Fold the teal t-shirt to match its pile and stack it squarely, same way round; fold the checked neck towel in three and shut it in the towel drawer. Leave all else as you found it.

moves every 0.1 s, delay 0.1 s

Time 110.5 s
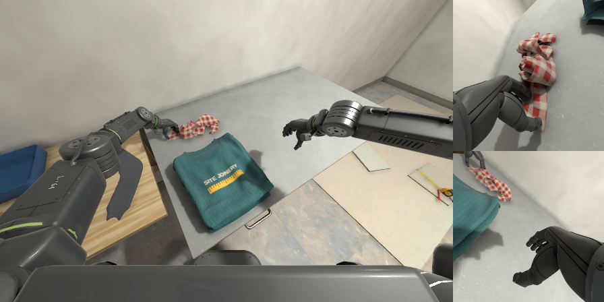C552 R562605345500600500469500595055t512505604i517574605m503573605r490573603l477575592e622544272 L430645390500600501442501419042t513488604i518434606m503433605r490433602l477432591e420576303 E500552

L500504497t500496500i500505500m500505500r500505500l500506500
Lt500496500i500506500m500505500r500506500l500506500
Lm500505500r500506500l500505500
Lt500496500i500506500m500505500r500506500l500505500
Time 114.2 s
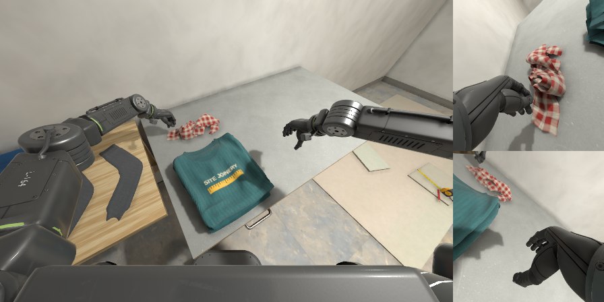C552 R562605344500600500469500595055t512505604i517574605m503573605r490573603l477575592e622544271 L431631390500600500442500419000t516448600i518443605m505464602r489455602l477454592e411566301 E500552

Lt499493494i500510498m498499500
L500499498500499500500t499497496i500508498m498498500r500499500l500499500
L500500498500496500500t499510501i500502500m499489502r500492501l499493501
L499502499501492500500t499526505i500492501m499477504r500483500l499483501
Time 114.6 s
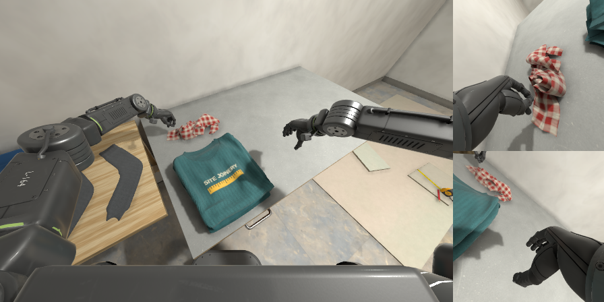C552 R562605344500600500469500595055t512505604i517574605m503573605r490573603l477575592e622544271 L431630390500600500442500418000t514450599i518445605m503463602r489455602l477453592e411566301 E500552

L498503499501487500500t499535505i500487501m499472503r500480500l500480500
L497505499501484499500t499531503m500483501r500486499l501486499
L497505499501481499500m501489500r500492499l501493499
L497505499501480499500
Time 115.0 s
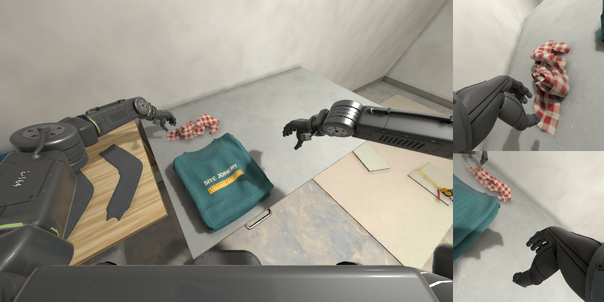C552 R562605344500600500469500595055t512505604i517574605m503573605r490573603l477575592e622544271 L431632390500600501454501411038t513485604i518433606m503436605r489434602l476433592e409564300 E500552

L497505500501480500500t500502500r500499500
L497505500501480500500m500499500
L498505500501480500500t500499501i500501500
L498505499502479499500
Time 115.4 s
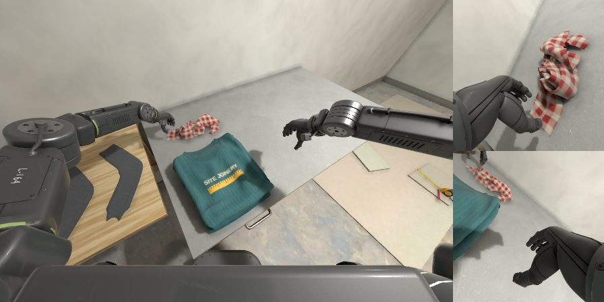C552 R562605344500600500469500595055t512505604i517574605m503573605r490573603l477575592e622544271 L430634391500600502474502403044t513489604i518432606m503432605r489432602l477431592e409561300 E500552

L498506499502479499500
L498505499501480499500e507496504
L498504499501483499500e505502503
L498505499500487500500e505507503
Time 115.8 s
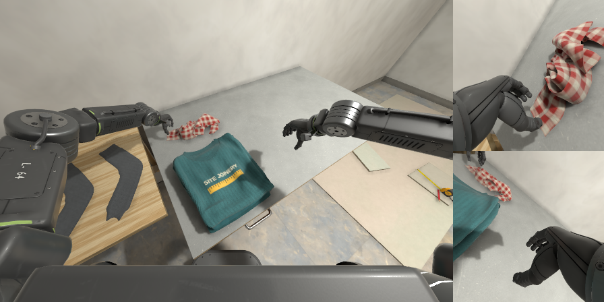C552 R562605344500600500469500595055t512505604i517574605m503573605r490573603l477575592e622544271 L429636391500600503496503400043t513488604i518433606m503432605r489432602l477431592e410557302 E500552

L499511499500492500500
L499515499
L500518499
L500518498
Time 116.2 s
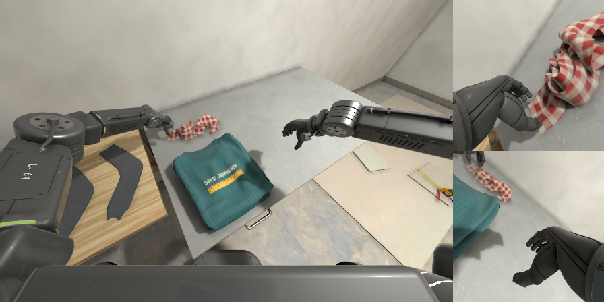C552 R562605344500600500469500595055t512505604i517574605m503573605r490573603l477575592e622544271 L429639391500600503505503400043t513488605i518433606m503432605r489432602l477431592e411560302 E500552

L500515498
L500513498
L500509499
L500507498
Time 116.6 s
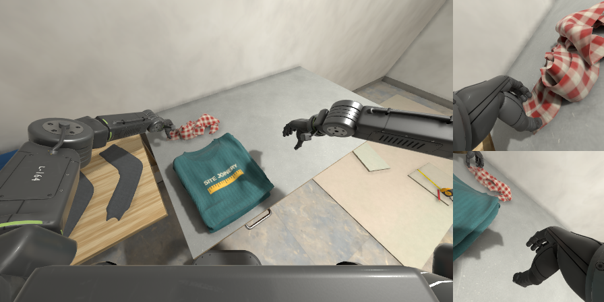C552 R562605344500600500469500595055t512505604i517574605m503573605r490573603l477575592e622544271 L429644391500600503505503400043t513488605i518433606m503432605r489432602l477431592e413563303 E500552

hold
hold
Lt500501500
hold
hold
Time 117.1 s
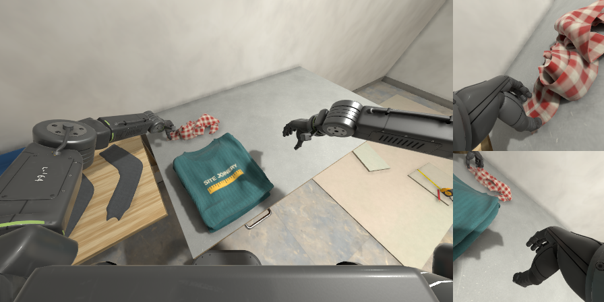C552 R562605345500600500469500595055t512505604i517574605m503573605r490573603l477575592e622544271 L429645391500600503505503400043t512488604i518433606m503432605r489432602l477431592e414565303 E500552

Lt500497500i500504499m500504500r500504500l500503500
Lt500495500i500505499m500505500r500505500l500504500
Li500505500m500505500r500505500
Li500504500m500505500r500505500l500504500
Lt500496500i500504500m500505500r500505500l500504500
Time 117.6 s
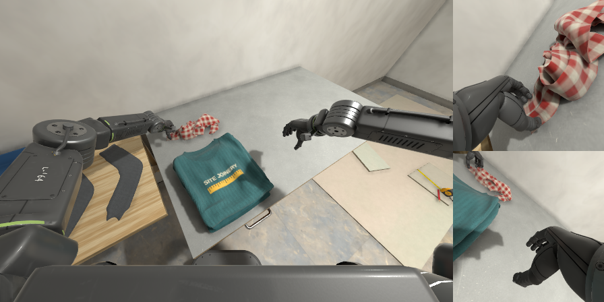C552 R562605345500600500469500595055t512505604i517574605m503573605r490573603l477575592e622544272 L429645391500600503505503400037t512486604i518437605m503437605r489437602l477435592e414565303 E500552

Lt500496500i500505500m500505500r500505500l500504500
Lt500495500m500505500r500505500l500504500
Li500504500m500505500r500505500l500504500
Lt501495500i500505500m500505500r500505500l500505500
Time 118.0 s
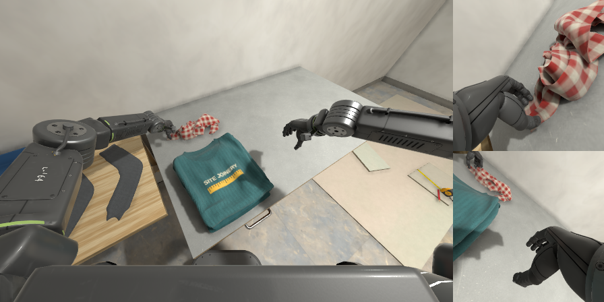C552 R562605345500600500469500595055t512505604i517574605m503573605r490573603l477575592e622544272 L429645391500600503505503400029t512484604i518442605m503443605r489443602l476440592e414565303 E500552

Lt501495500m500505500r500505500l500506500
Lt501495500i500505500m500505500r500505500l501506500
Lt500494500i500505500m500505500r500505500l501506500
Lt500494500i500505500m500505500r500505500l500506500
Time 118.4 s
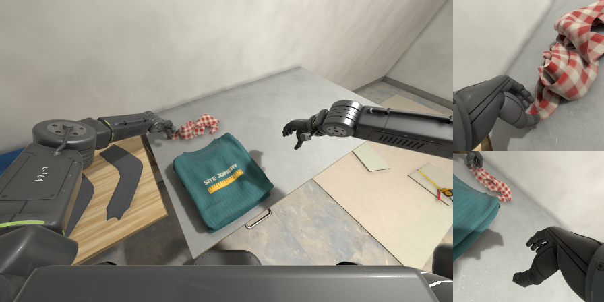C552 R562605345500600500469500595055t512505604i517574605m503573605r490573603l477575592e622544272 L429645391500600503505503400020t512480605i518447605m503449605r489450602l477446592e414565303 E500552

Lt500494500i500505500m500505500r500505500l500506500
Lt500494500i500505500m500505500r500506500l500506500
Lt500493500i500506500m500505500r500506500l500506500
Lt500493500i500506500m500505500r500506500l500506499
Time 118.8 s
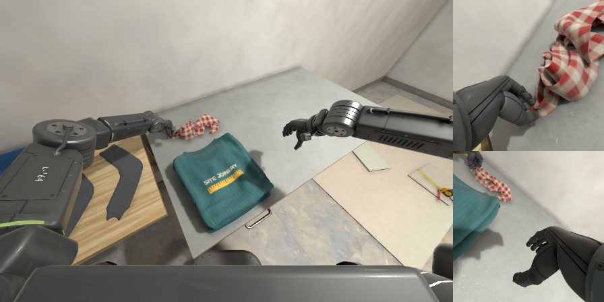C552 R561605345500600500469500595055t512505604i517574605m503573605r490573603l477575592e622544272 L429645391500600503505503400009t512475605i518453606m503455605r489456602l477454592e414565303 E500552

Lt500492500i500507499m500506500
Lt500491499i500506498
Lt501485495i499507497m501504498
Lt503472489i498514494m501508496
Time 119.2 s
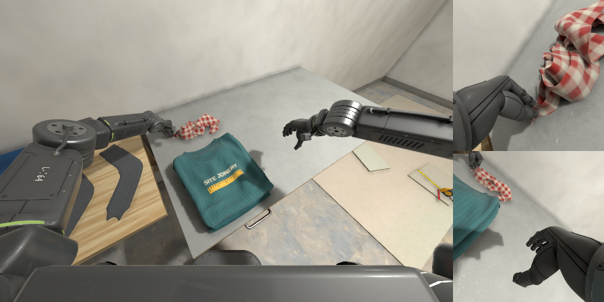C552 R561605345500600500469500595055t512505604i517574605m503573605r490573603l477575592e622544272 L429645391500600503505503400002t512472606i518458606m503459606r489462603l477460591e414565303 E500552

Lt505462480i497520490m501511494
Lt505462479i498521489
hold
hold
Lm500511494
